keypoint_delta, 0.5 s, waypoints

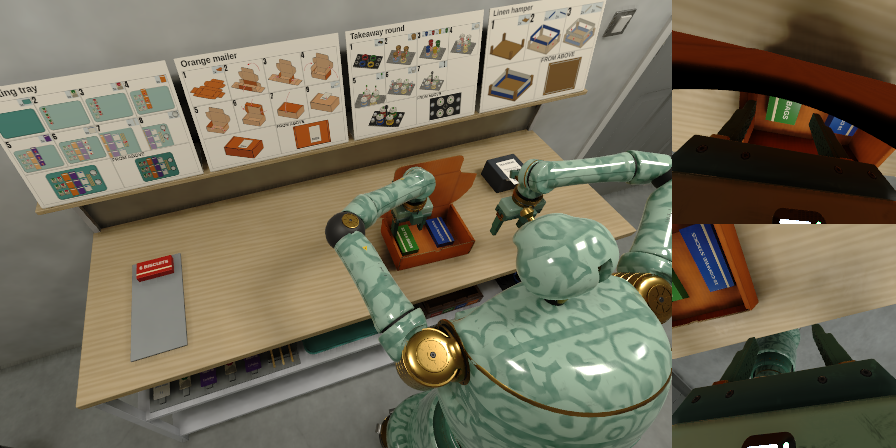R 492 844 640, 0 100 0, 96 0 27, 75. L 220 924 695, 0 100 0, 97 0 26, 75. Base. Camera 1007, 0 79 61, 100 1 0

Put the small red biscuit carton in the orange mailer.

R500500500499500499499500499 L422421352501501499501500499 B500500500
